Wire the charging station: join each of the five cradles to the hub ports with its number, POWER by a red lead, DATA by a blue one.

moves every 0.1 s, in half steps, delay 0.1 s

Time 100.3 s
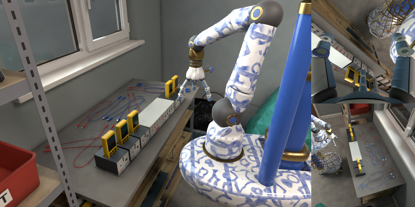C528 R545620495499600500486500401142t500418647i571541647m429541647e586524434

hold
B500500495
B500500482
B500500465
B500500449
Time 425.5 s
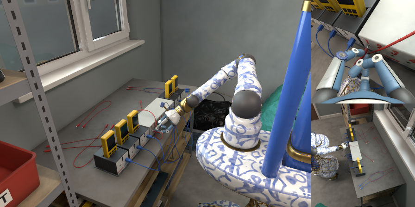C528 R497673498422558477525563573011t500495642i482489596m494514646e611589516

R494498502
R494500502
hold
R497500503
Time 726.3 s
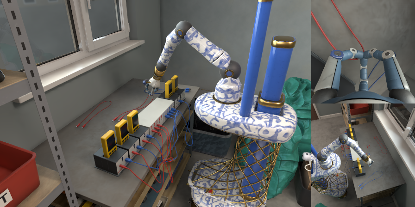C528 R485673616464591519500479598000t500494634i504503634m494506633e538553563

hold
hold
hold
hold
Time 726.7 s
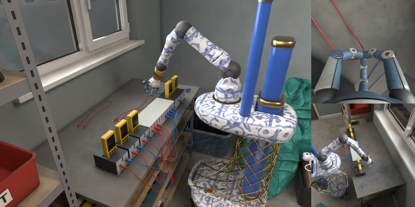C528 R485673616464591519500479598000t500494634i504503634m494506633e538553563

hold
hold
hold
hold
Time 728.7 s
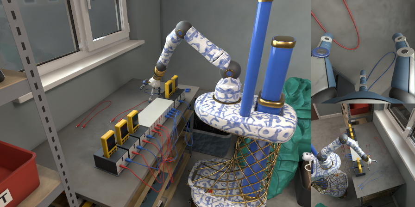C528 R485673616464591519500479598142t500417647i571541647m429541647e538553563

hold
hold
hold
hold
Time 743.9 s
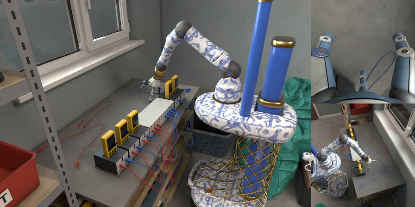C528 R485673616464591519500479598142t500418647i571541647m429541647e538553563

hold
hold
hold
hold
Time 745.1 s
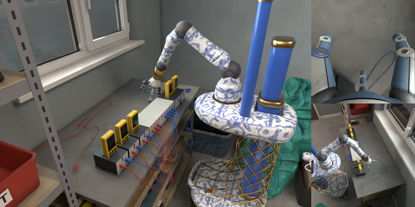C528 R485673616464591519500479598142t500418647i571541647m429541647e538553563

hold
hold
hold
hold
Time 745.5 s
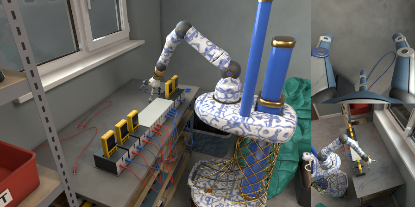C528 R485673616464591519500479598142t500418647i571541647m429541647e538553563

hold
hold
hold
B500502500
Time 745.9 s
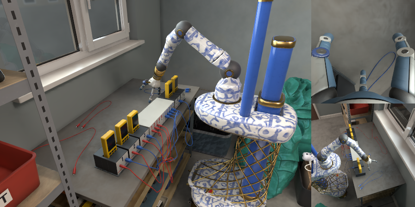C528 R485673616464591519500479598142t500418647i571541647m429541647e538553563

B500509500
B500520500
B500531500
B500539500
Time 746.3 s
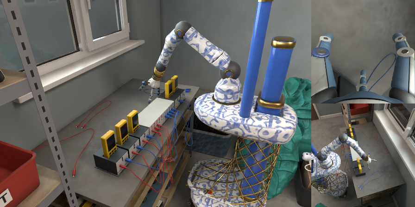C528 R482673611464591519500480598142t500418647i571541647m429541647e535553556

B500544500
B500546501
B500545501
B501540500
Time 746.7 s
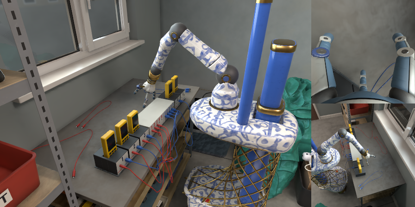C528 R473673593464591519500479598142t500418647i571541647m429541647e526553539

B501532500
B500521500
B500510500
hold
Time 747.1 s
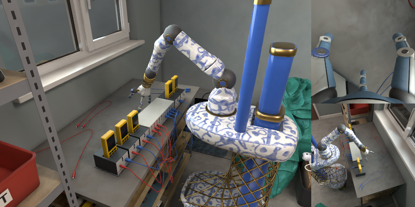C528 R467673583464591519500479598142t500418647i571541647m429541647e521553530

hold
hold
hold
R472456477489506512500
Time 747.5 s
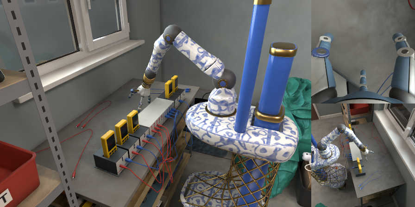C528 R467673583464591519500479598142t500418647i571541647m429541647e521553530

R436414447478514524500
R388408401471518533500
R345426362468520536500
R319454339471518533500e466518445
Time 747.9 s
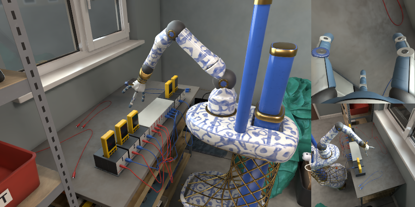C528 R449657567448585509513497599142t500418647i571541647m429541647e523547522

R308478325474516531500e445546442
R305490322475516529500e434570438
R308492325475516529500e430590428
R318492337478514530500e433610415
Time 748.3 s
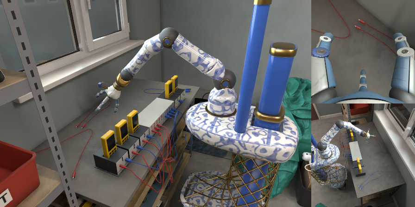C528 R407652530432573501523521595142t500418647i571541647m429541647e510561506

R330494351479514528500e439638405
R360514377483512523500e452658423
R399542407487508519500e466662461
R442562445493504514500
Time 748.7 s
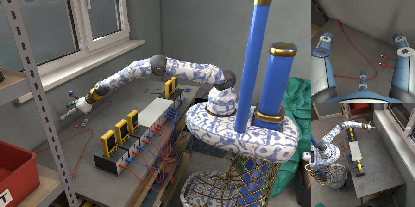C528 R374653501421561498528538588142t500418647i571541647m429541647e499593490

R476570476
R495556494
R498536501500498503500
R498520501
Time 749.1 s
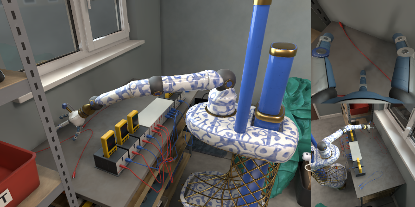C528 R369665496418558498527541587142t500418647i571541647m429541647e498606491

R500514503
hold
Rm497502499
Rm495504498
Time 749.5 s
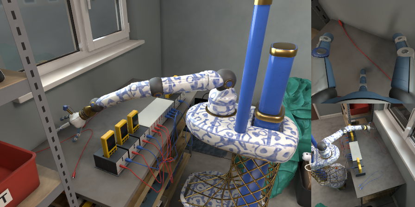C528 R370666496419558497526541587142t500418647i571541647m433538648e498607491

Rm494504498
Rm493505497
R503508516m492505497
R513508536m492506496
R522508553m491508495
R527508559501500502500m490510494e501444562
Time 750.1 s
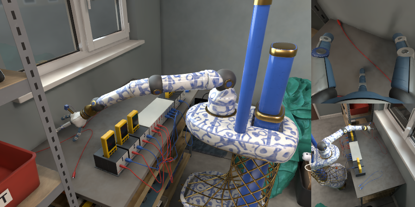C528 R372666501418557497526541587142t500418647i571541647m433536649e498599496

R530506556m489511494e501450575
R531508558m489512493e506460550
R532508562m488513493e506470516
R536508569m488514492e505472506
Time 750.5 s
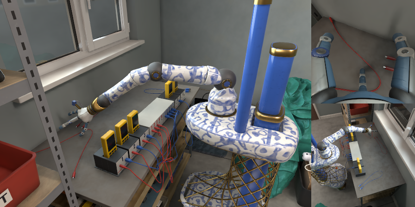C528 R378667512418557497526542587142t500418647i571541647m432536648e499589506

R538506578m487514492e506474513
R535508578m487514491
R530508566m487513492
R524508553m487513491
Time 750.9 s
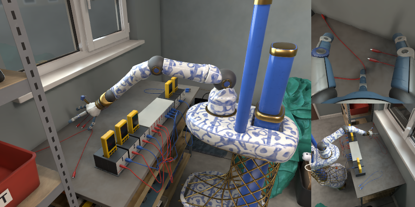C528 R385666527418557497526542587142t500418647i571541647m431539648e500584509

R520510541m486513491
R512510526
Rm487513491
R502510509m487513491
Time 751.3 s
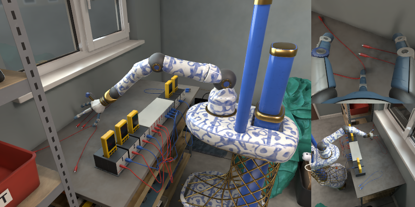C528 R389666533418557497526542587142t500418647i571541647m430540647e501582511

hold
hold
R508510512m486514491
R514508520502500499500
R526506530502502496500
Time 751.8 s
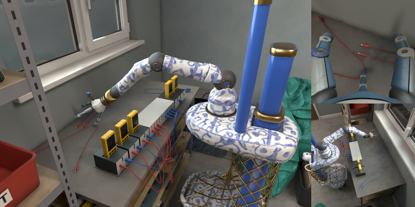C528 R390666534418558497527542587142t500418647i571541647m430541647e501581512

R538506541503502495500m486513490
R549508548502502493500
R554506554502504493500m488510491
R557504557502504493500m489508491
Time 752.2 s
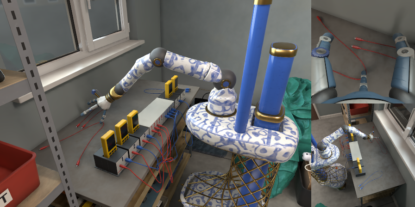C528 R399666543421561500531540586142t500418647i571541647m426546645e504575515

R557504557502504493500m491507493
R557502557501502492500m493505494
R558502558501502492500m496503497
R558500555502504493500m499500499
